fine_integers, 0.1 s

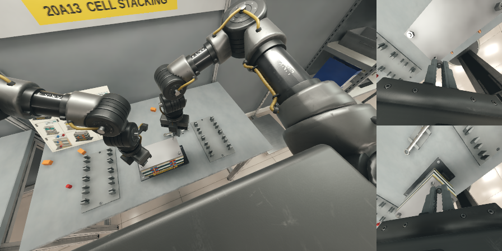R 461 -96 1061, 0 -1 -100, -50 -86 1, 12. L 383 79 1061, 0 0 -100, -80 -60 0, 12. Base. Camera 121 -23 1601, 55 -21 -81, -35 -94 0
46098,-9587,106137,30258,-8197,-45,1210,38330,7871,106119,28055,-14126,37,1211,0,0,0

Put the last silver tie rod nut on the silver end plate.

45918,-9829,106220,30290,-8208,-16,11,38160,7700,106202,28083,-14140,45,0,584,13,431
